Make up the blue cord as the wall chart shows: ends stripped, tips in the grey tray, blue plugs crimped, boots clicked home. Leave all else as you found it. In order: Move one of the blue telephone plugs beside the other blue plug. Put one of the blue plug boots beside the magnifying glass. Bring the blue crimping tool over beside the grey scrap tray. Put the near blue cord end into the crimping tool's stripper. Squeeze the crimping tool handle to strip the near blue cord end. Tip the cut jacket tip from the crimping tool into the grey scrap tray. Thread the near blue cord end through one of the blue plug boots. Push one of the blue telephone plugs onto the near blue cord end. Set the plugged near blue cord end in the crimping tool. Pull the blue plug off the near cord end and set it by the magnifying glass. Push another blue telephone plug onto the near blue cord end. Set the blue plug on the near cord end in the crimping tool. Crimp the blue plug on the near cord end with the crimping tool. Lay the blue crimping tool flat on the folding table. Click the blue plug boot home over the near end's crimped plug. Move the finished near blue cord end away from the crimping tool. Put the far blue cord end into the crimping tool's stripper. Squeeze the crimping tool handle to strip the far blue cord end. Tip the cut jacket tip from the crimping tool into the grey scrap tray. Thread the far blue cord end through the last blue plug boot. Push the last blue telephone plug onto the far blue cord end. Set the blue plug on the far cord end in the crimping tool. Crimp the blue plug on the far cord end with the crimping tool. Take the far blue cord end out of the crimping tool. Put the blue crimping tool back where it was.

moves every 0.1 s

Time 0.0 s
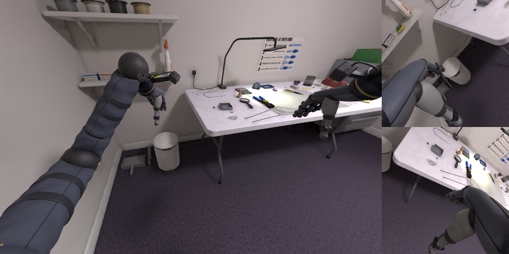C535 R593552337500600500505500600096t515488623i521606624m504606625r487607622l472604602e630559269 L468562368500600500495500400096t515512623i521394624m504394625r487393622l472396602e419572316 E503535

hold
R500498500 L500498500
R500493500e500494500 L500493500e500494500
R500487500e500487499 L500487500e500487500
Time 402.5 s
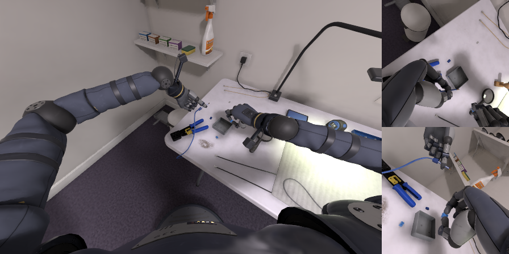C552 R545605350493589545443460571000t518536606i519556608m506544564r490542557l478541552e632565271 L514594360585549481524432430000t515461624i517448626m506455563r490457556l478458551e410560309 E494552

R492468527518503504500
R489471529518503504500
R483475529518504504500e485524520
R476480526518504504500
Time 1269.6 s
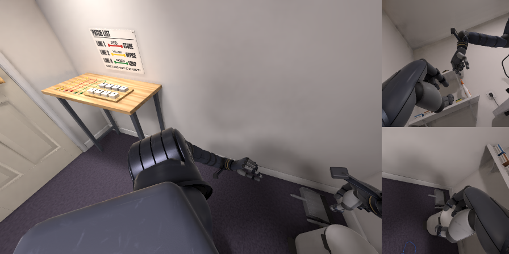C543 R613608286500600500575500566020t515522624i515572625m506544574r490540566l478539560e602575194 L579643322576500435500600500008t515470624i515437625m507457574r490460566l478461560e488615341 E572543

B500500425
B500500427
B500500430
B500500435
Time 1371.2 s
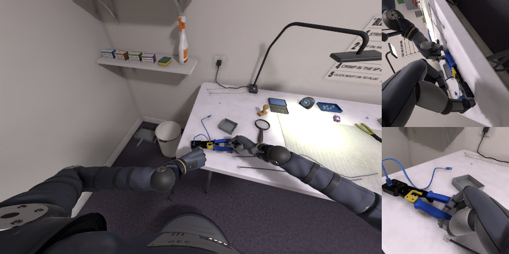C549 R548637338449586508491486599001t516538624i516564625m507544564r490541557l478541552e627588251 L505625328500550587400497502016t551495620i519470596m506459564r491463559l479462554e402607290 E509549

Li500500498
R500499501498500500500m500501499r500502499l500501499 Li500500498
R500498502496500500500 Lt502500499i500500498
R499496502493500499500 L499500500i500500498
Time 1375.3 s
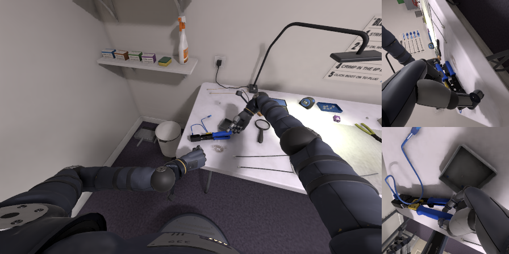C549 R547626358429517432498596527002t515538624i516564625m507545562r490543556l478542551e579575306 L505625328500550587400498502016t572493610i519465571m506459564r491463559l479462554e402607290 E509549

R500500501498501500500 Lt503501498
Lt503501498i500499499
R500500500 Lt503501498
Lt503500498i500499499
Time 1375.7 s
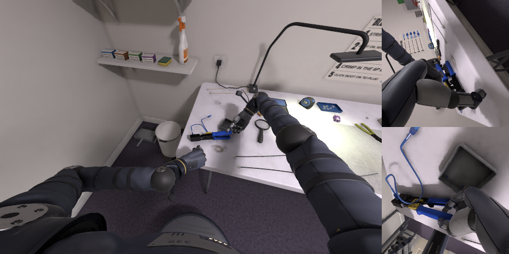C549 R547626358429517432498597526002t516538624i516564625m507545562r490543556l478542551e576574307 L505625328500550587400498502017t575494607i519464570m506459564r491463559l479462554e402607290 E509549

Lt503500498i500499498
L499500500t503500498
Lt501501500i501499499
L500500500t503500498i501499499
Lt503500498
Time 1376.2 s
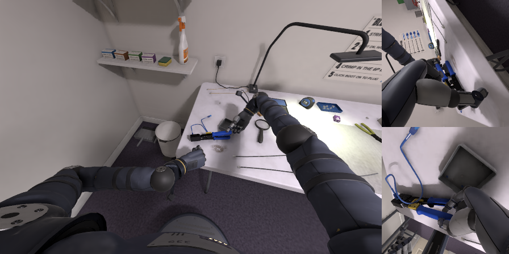C549 R547626358429517432498597526002t516538624i516564625m507545562r490543556l478542551e576575307 L505625328500550587400498502018t579494606i520463568m506459564r491463559l479462554e402607290 E509549

Lt503500498i500499499
Lt503500498i500499499
Lt503500498i500499499
Lt503500498i500499499
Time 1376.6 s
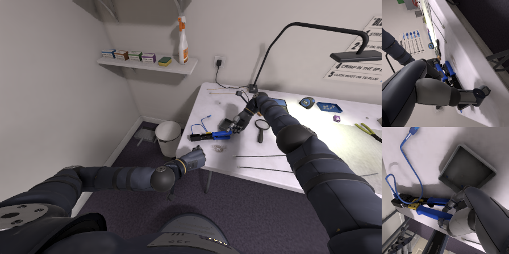C549 R547626358429517432498597526002t516538624i516564625m507545562r490543556l478542551e576575307 L505625328500550587400497502019t584494602i520461567m506459564r491463559l479462554e402607290 E509549

Lt503501498i500499499
Lt503501498i500499499
Lt503501498i500499499
Lt503501497i500499499
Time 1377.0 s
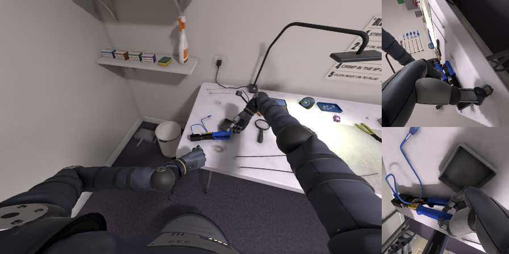C549 R547626358429517432498597526002t516538624i516564625m507545562r490543556l478542551e576575307 L505625328500550587400497502020t587495600i520460565m506459564r491463559l479462554e402607290 E509549

Lt503501497i500499499
Lt503501497i500499499
Lt503500498i500499499
L500493500495501500500t503500498
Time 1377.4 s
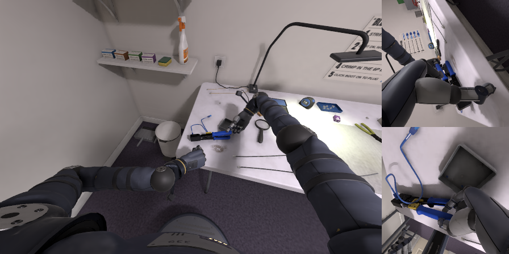C549 R547626358429517432498597526002t516538624i516564625m507545562r490543556l478542551e576575307 L505625328501551586400497502022t591496596i520459564m506459564r491463559l479462554e402607290 E509549

R500500500499500500500 L500483501488503500500t503500497
Rt501515495i502482494r499501500 L499478505484505500500t503501497
R500499500499500500500 L497479510482505500500t503500497
R500499499 L497484515482505500500t503500497
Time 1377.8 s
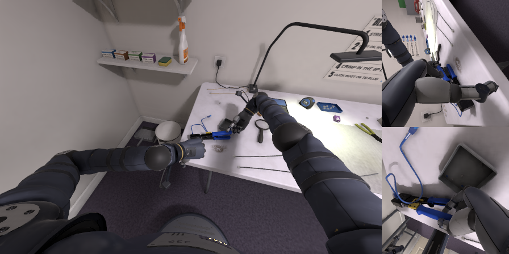C549 R547626358429516431498597524002t515537624i515564625m507545562r490543556l478542551e573573308 L504617330506569572400499509022t595496592i520458564m506459564r491463559l479462554e400597299 E509549

L497491520482505499500t503500497
L497497523482505499500t503499497
L496501524482505499500t503499497
L496505523482505499500t503499497
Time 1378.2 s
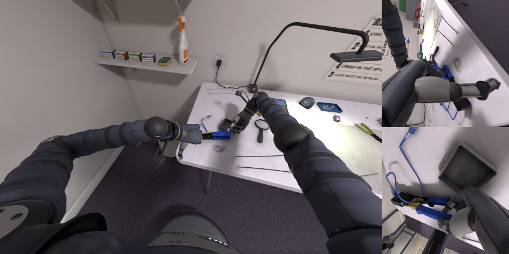C549 R547625358429516431498597524002t516537624i515564625m507545562r490543556l478542551e574574308 L503617339511586551401503516021t599495588i520458564m506459564r491463559l479462554e397585305 E509549

L497508522482505499500t503499497
L497510522482505500500t503499497
L498511521482505500500t503500497
L498512520482505499500t503500497
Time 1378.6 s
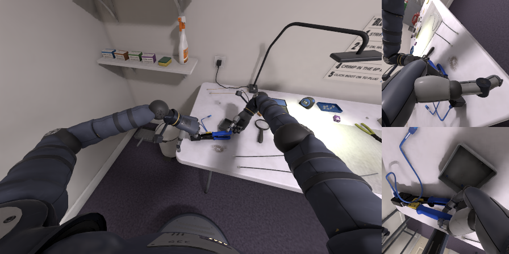C549 R547625358429516431498597524002t516537624i515564625m507545562r490543556l478542551e574574308 L502622348514596525403509522021t603494584i520458564m506459564r491463559l479462554e400582310 E509549

L498513520482505499500t503500496
L498514519482505499500t503500496
L499514518482505499500t503500496
L499511513487503500500t502500496
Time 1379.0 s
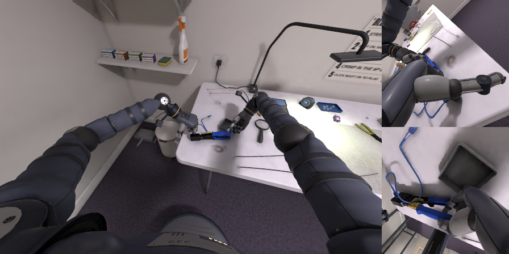C549 R547626358429516431498597524002t516537624i515564625m507545562r490543556l478542551e574574308 L501628355517599498405517526020t607494579i520458564m506459564r491463559l479462554e410584314 E509549

Lt502499496
Lt502498497
L500500499500500500500t502497498
Lt502497497
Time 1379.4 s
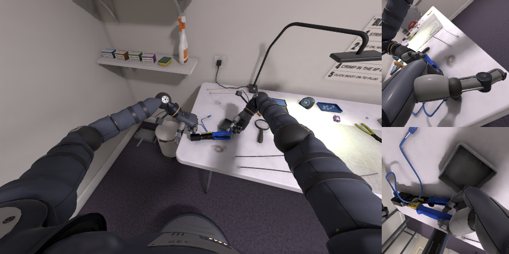C549 R547625358429516431498597524002t516537624i515564625m507545562r490543556l478542551e574574308 L501628356517598495405517526018t610492576i520458564m506459564r491463559l479462554e412585315 E509549

Lt502498497
Lt500499500
Lt502499497
Lt502499496
Lt502499496
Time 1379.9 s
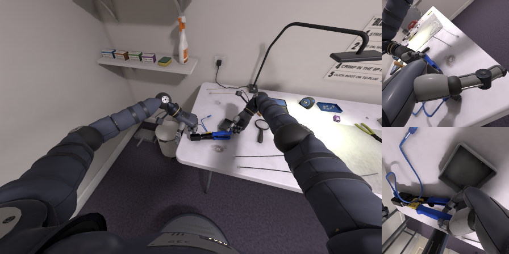C549 R547625358429516431498597524002t516537624i515564625m507545562r490543556l478542551e574574308 L501628356517598495405517526016t612489571i520458564m506459564r491463559l479462554e412585315 E509549

Rt500516494 Lt502499496
Lt502498497
Lt501497497
Lt501494498l501500500
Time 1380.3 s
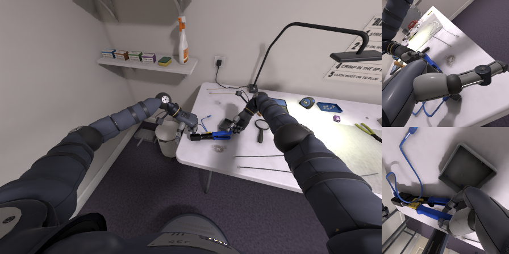C549 R547625358429516431498597524002t515537624i515564625m507545562r490543556l478542551e574574308 L501628355517598495405517526013t614487567i520458564m506459564r491463559l480462554e412585315 E509549

Lt501491495l501499500
Lt501490494l501499500
Lt501491495l501499500
Lt500491496l502499500
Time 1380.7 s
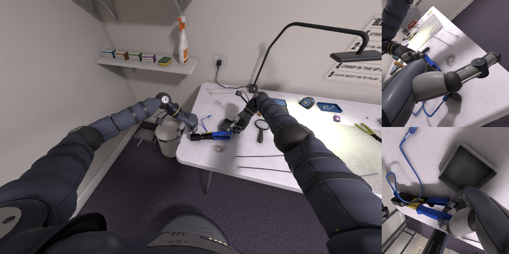C549 R547626358429516431498597524002t515537624i515564625m507545562r490543556l478542551e574574308 L501628355517598495405517526002t616476561i520458564m506459564r491462559l480461554e412585315 E509549

Lt500493496
Lt500495496
L500503500t501498497
L500509500t501498497
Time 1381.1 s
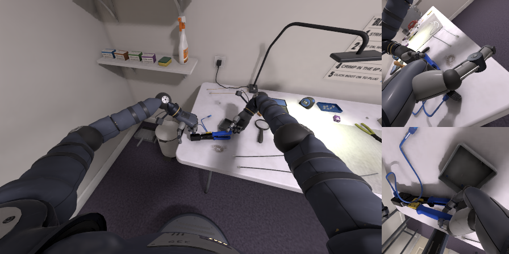C549 R547625358429516431498597524002t515537624i515564625m507545562r490543556l478542551e574574308 L501629356517598495405517526000t616468556i520458564m506459564r491462559l481461554e412585315 E509549

L500514500t501499497e501502500
L500514500t500499497
L500512501t500499498
L500510500
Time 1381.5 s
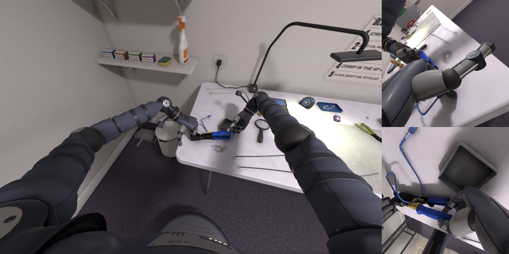C549 R547625358429516431498597524002t515537624i515564625m507545562r490543556l478542551e574574308 L501634356517598495405517526000t617467553i520458564m506459564r491462559l481461554e413586315 E509549

L500508500t500499499
L499507500t500499499
L499508499t501499498
L499510499
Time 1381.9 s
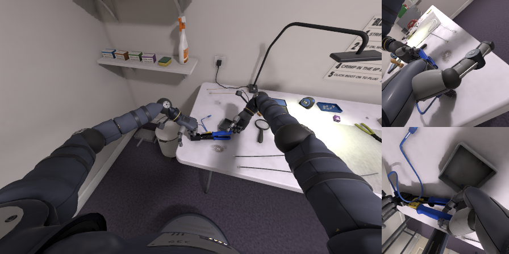C549 R547625358429516432498597524002t515537624i515564625m507545562r490543556l478542551e574574308 L501636356518598496405518526000t617466551i520458564m506459564r491462559l481461554e413587315 E509549

L499511499
L499512498t500499499
L499512497t500499499
Lt500499499
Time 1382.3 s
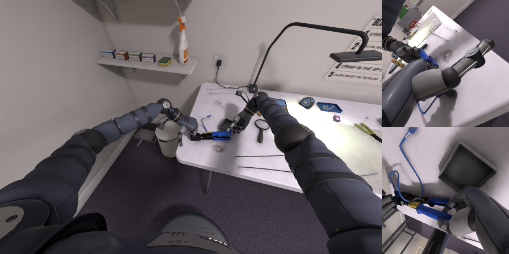C549 R547625358429516432498597524002t516537624i515564625m507545562r490543556l478542551e574574308 L502636357519598496405519525000t618465550i520458564m506460564r491462559l481461554e414588315 E509549

Lt500499498
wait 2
Rt499511496i502488496 Lt500500498
Rt500503499i501496499 Lt500500498
Rt500499500i500501500 Lt500499499
Rt500498500i500502500 Lt500499499
Rt500497500i500503500 Lt500499499
Rt500495500i500504500m500500501 Lt500499499
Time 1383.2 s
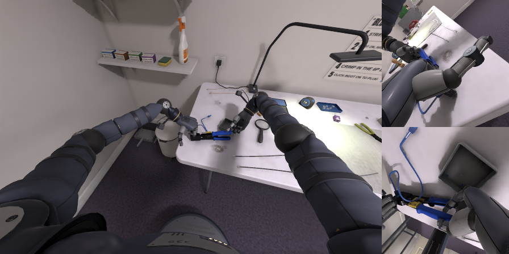C549 R547625358429516431498597524006t516535624i515567625m507545562r490543556l478542551e574574308 L502636357519598496405519525000t618463546i520458564m506460564r491462559l481461554e413588315 E509549

Rt499491500i500504500m500499505r500500503l500499501 Lt500499499
R500501501i500501500m500498507r500498506l501498505 L498512497
Ri500498500m500498507r500497507l501497505 Lt500500499
Rm500500506r500499504l501499505
